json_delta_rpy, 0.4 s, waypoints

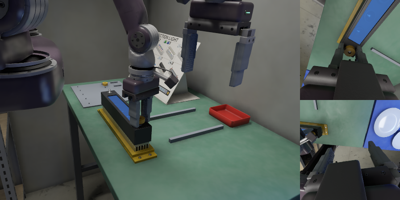R 382 -323 291, 0 1 -100, 30 -95 -1, 94. L 335 -124 101, -1 0 -100, 93 36 -1, 34. Base. Camera 85 -641 405, 44 81 -39, 89 -46 5

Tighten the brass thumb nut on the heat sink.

{"right": {"position": {"x": 0.2, "y": -0.1, "z": -0.1}}, "left": {"position": {"x": -0.1, "y": -0.4, "z": -0.6}, "rotation": {"roll": 0.1, "pitch": 0.0, "yaw": 6.7}, "grip": 0.00}, "base": {"forward": 0.3, "left": 0.2, "turn_left": 0.0}}
